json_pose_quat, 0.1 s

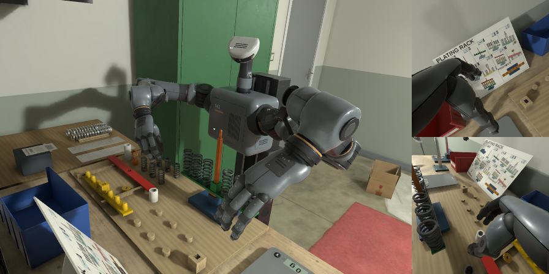R 486 47 1073, -32 30 -90, 69 72 -1, 55, tips 17 11 124, 27 82 125, 6 82 125, -13 40 67. L 560 531 1173, 0 -26 -97, -100 1 0, 96, tips 17 13 122, 29 -106 123, 6 -107 125, -18 -107 121. Camera 898 807 1486, -59 -72 -38, -79 61 6
{"right": {"position": [0.486, 0.047, 1.073], "rotation": [0.211, -0.363, -0.904, -0.080], "gripper": 0.055, "thumb": [0.017, 0.011, 0.124], "index": [0.027, 0.082, 0.125], "middle": [0.006, 0.082, 0.125], "ring": [-0.013, 0.040, 0.067]}, "left": {"position": [0.560, 0.531, 1.173], "rotation": [0.093, 0.697, -0.705, 0.092], "gripper": 0.096, "thumb": [0.017, 0.013, 0.122], "index": [0.029, -0.106, 0.123], "middle": [0.006, -0.107, 0.125], "ring": [-0.018, -0.107, 0.121]}}

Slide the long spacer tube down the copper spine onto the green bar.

{"right": {"position": [0.484, -0.005, 1.063], "rotation": [0.226, -0.345, -0.908, -0.079], "thumb": [0.017, 0.011, 0.123], "middle": [0.006, 0.081, 0.125]}}
